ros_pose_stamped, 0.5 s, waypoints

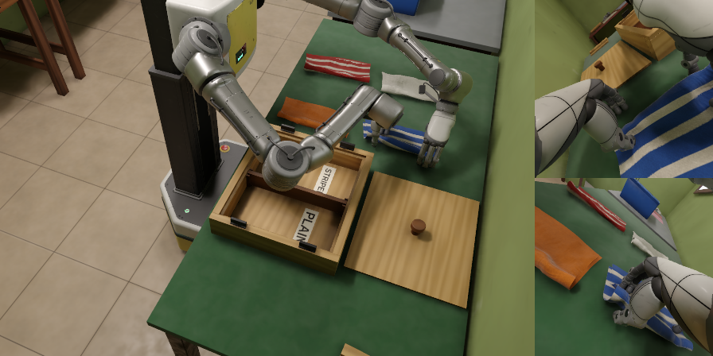R 592 -23 17, 0 1 -100, 1 100 1, 44, tips 14 21 134, 25 81 135, 7 81 135, -11 81 131. L 750 -46 18, 0 -2 -100, 2 100 -2, 52, tips 13 -17 134, 25 -85 135, 6 -85 135, -11 -85 131. Base. Camera 622 -1118 1064, -22 59 -77, 93 36 1
right_pose: {position: {x: 0.5916, y: -0.0226, z: 0.0174}, orientation: {x: 0.007, y: 1.000, z: 0.003, w: 0.002}}
right_gripper: {position: 0.0438}
right_thumb: {thumb_x: 0.0137, thumb_y: 0.0209, thumb_z: 0.1342}
right_index: {index_x: 0.0247, index_y: 0.0808, index_z: 0.1353}
right_middle: {middle_x: 0.0066, middle_y: 0.0809, middle_z: 0.1349}
right_ring: {ring_x: -0.0113, ring_y: 0.0812, ring_z: 0.1312}
left_pose: {position: {x: 0.7499, y: -0.0457, z: 0.0175}, orientation: {x: 0.009, y: 1.000, z: -0.010, w: 0.001}}
left_gripper: {position: 0.0520}
left_thumb: {thumb_x: 0.0130, thumb_y: -0.0166, thumb_z: 0.1337}
left_index: {index_x: 0.0251, index_y: -0.0850, index_z: 0.1350}
left_middle: {middle_x: 0.0063, middle_y: -0.0847, middle_z: 0.1350}
left_ring: {ring_x: -0.0115, ring_y: -0.0849, ring_z: 0.1313}
base: {forward: 0.0000, left: 0.0000, turn_left: 0.000}

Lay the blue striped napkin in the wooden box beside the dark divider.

right_pose: {position: {x: 0.5918, y: -0.0350, z: 0.0170}, orientation: {x: 0.002, y: 1.000, z: -0.001, w: -0.001}}
right_gripper: {position: 0.0558}
right_thumb: {thumb_x: 0.0127, thumb_y: 0.0148, thumb_z: 0.1343}
right_index: {index_x: 0.0247, index_y: 0.0868, index_z: 0.1353}
right_middle: {middle_x: 0.0066, middle_y: 0.0869, middle_z: 0.1349}
right_ring: {ring_x: -0.0113, ring_y: 0.0874, ring_z: 0.1312}
left_pose: {position: {x: 0.7495, y: -0.0462, z: 0.0178}, orientation: {x: 0.006, y: 1.000, z: -0.001, w: 0.001}}
left_thumb: {thumb_x: 0.0129, thumb_y: -0.0167, thumb_z: 0.1338}
left_index: {index_x: 0.0253, index_y: -0.0850, index_z: 0.1356}
left_middle: {middle_x: 0.0062, middle_y: -0.0846, middle_z: 0.1350}
left_ring: {ring_x: -0.0114, ring_y: -0.0847, ring_z: 0.1313}
base: {forward: 0.0000, left: -0.0001, turn_left: 0.000}
